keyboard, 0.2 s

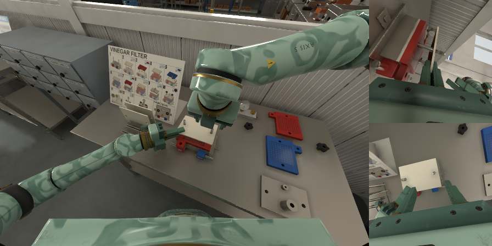R 80 303 240, 13 94 32, 93 0 -38, 66. L -13 409 277, 92 10 38, 6 -99 13, 4. Base. Head 0 52. Camera 511, 0 79 61, 100 0 0

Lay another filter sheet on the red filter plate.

L> f15 k2 j1 x4
